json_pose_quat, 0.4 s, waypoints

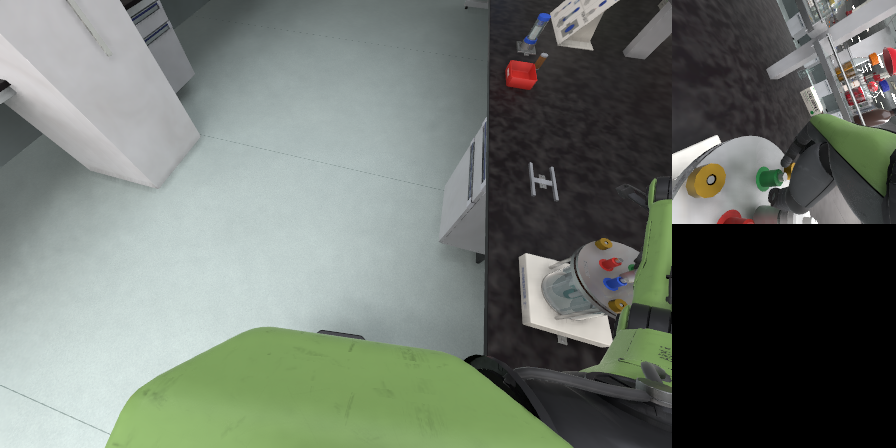R 400 -673 1049, -42 -7 -90, 17 -99 0, 18, tips 15 24 124, 15 70 125, 7 44 72, -10 41 66. Base. Camera 115 8 1589, 48 6 -87, 13 -99 0
{"arm": {"position": [0.400, -0.673, 1.049], "rotation": [0.017, 0.973, 0.081, -0.217], "gripper": 0.018, "thumb": [0.015, 0.024, 0.124], "index": [0.015, 0.070, 0.125], "middle": [0.007, 0.044, 0.072], "ring": [-0.010, 0.041, 0.066]}, "base": [0.000, 0.000, 0.000]}

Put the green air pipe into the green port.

{"arm": {"position": [0.399, -0.672, 1.098], "rotation": [0.012, 0.974, 0.059, -0.217], "index": [0.015, 0.069, 0.125], "middle": [0.007, 0.044, 0.075]}}
